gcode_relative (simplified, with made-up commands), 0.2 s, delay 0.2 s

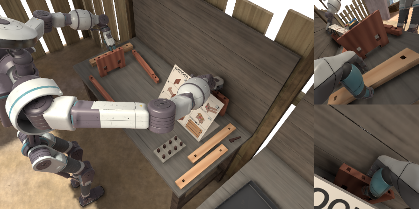R 948 -381 164, 13 0 -99, 99 -1 13, 8, tips 21 37 153, 24 77 155, 9 54 89. L 693 492 45, 0 0 -100, 4 100 0, 61, tips 21 -18 153, 30 -100 155, 6 -99 154. Base. Camera 53 -946 1323, 37 48 -79, 79 -61 0

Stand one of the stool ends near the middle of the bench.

T1 G91 G1 X-3.8 Y0.1 Z32.9 A0.0 B0.0 C0.0 S0.0
T1 M100 (middle) 0.0 0.3 -2.6
T2 G91 G1 X-9.8 Y-12.1 Z32.3 A0.5 B-0.3 C3.1 S36.4
T2 M100 (thumb) 1.1 -8.3 -2.0
T2 M100 (index) 0.0 4.6 -1.0
T2 M100 (middle) 0.0 3.8 -1.0
